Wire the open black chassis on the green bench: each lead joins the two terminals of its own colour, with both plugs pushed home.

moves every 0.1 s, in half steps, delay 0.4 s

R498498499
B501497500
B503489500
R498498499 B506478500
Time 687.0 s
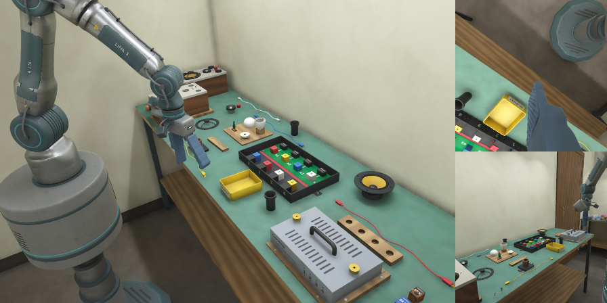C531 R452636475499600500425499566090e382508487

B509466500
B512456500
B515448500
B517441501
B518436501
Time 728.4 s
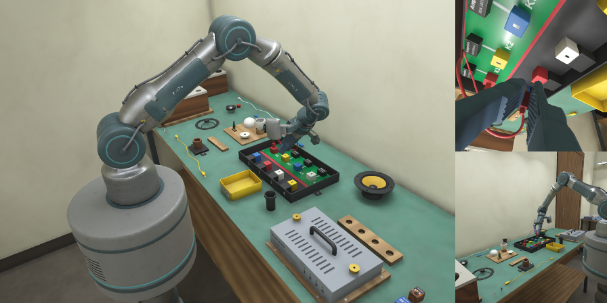C531 R533670533457582539427494432008e497548487

hold
hold
hold
hold
hold
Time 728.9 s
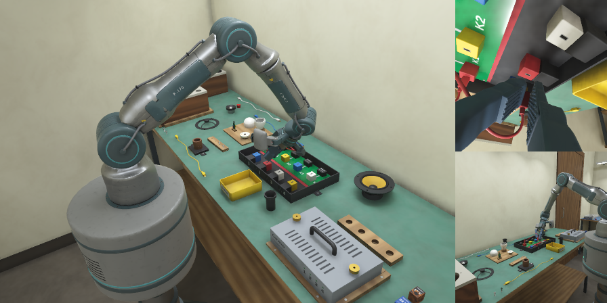C531 R522677535454578543427494432008e498550488

R496498501
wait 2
R497496501
hold
R497498501
R497510501
R496520501
R496522501
R497516501
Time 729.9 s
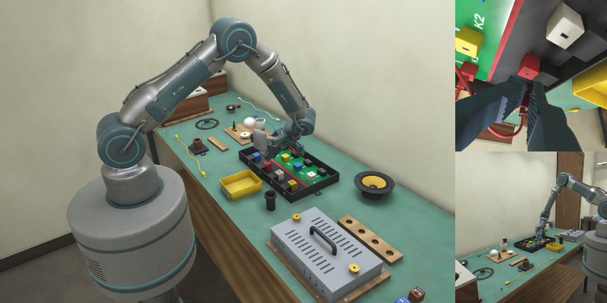C531 R521677536454578543427494432008e497549488

R497512501
R497510501
R498504499
hold
hold
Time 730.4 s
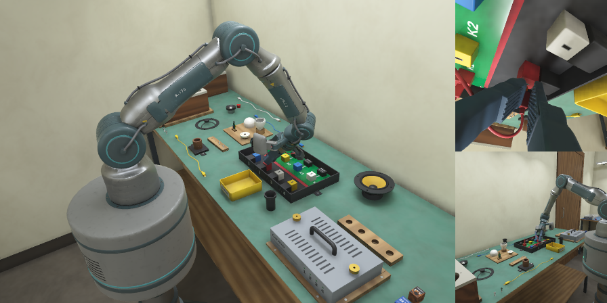C531 R521681536454578543427494432008e499553489

R497508501
R495514503
R495514503
hold
hold
R496506501502500501500
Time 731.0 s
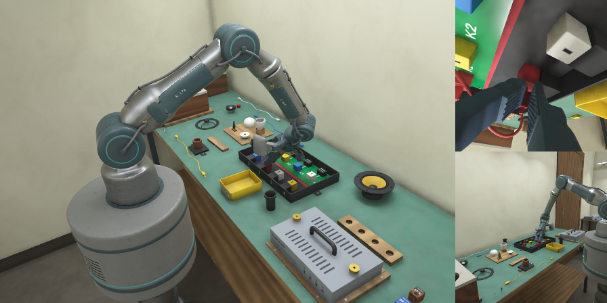C531 R521682536454577543427494432008e500554489

R497500501504500501510
R497498501504500501500
hold
hold
R496498501499502497500
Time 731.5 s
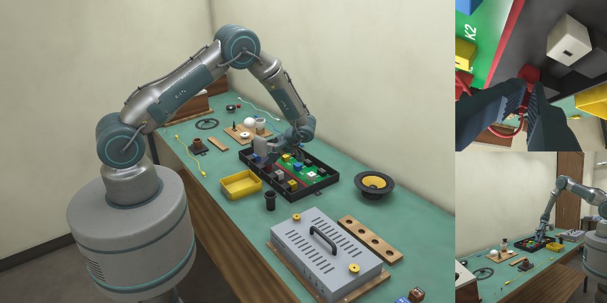C531 R521683536453577544427495432009e500555489

R494494500489506490500
R492490499478512482500
R491488501468516475500
R493490502463518471500
R494492504462520468500
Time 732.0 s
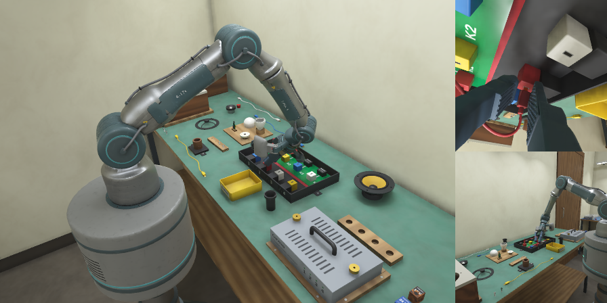C531 R521683536454577545426495433019e500555489

R494492504462520468500
R494494504465516472500
R496494507471514478497
R500496506484510486500
R503498503494504494481
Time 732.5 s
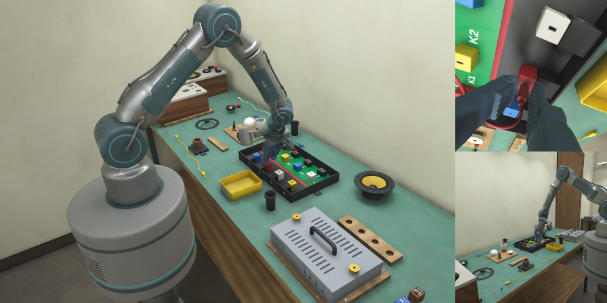C531 R520681537480595524416496446019e488541495

hold
R500498500
hold
R502498501
R502506501
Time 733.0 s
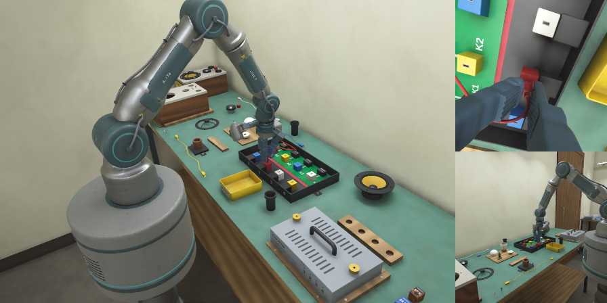C531 R520681538495599509411500454011e479536502

R502514501
R499520502495500496500
R499524502491500495500
R499526504487500494500
R499528502492500497500
R499530502505500504500
